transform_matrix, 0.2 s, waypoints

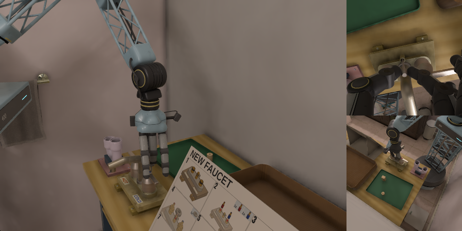R 632 -104 936, -1 -4 -100, 10 -99 4, 10, tips 0 -18 176, 30 95 176, 0 15 178, -30 98 176. Camera 597 -1047 1453, 11 93 -36, 99 -12 -1
matrix: 0.995 0.102 -0.015 0.632 0.101 -0.994 -0.038 -0.104 -0.019 0.036 -0.999 0.936; gripper: 0.010; thumb: 0.000 -0.018 0.176; index: 0.030 0.095 0.176; middle: 0.000 0.015 0.178; ring: -0.030 0.098 0.176

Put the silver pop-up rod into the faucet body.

matrix: 0.995 0.102 -0.012 0.632 0.101 -0.994 -0.029 -0.104 -0.015 0.028 -1.000 0.986; gripper: 0.018; thumb: 0.000 -0.024 0.176; index: 0.030 0.100 0.173; middle: 0.000 0.021 0.178; ring: -0.030 0.103 0.173
